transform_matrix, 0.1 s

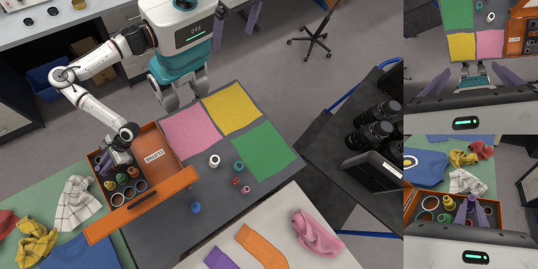R 360 -636 940, -4 -72 -69, -100 5 0, 20. L 373 -9 1338, 0 0 -100, 0 -100 0, 128. Base. Camera 758 -439 1849, -29 26 -92, 58 81 5
right matrix: -0.034 -0.999 -0.036 0.360 -0.692 0.049 -0.720 -0.636 0.721 0.001 -0.693 0.940; gripper: 0.020
left matrix: 1.000 0.001 0.001 0.373 0.001 -1.000 -0.002 -0.009 0.001 0.002 -1.000 1.338; gripper: 0.128
base: 0.000 0.000 0.000

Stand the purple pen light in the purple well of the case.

right matrix: -0.033 -0.999 -0.034 0.360 -0.692 0.048 -0.720 -0.636 0.721 0.000 -0.693 0.928; gripper: 0.017
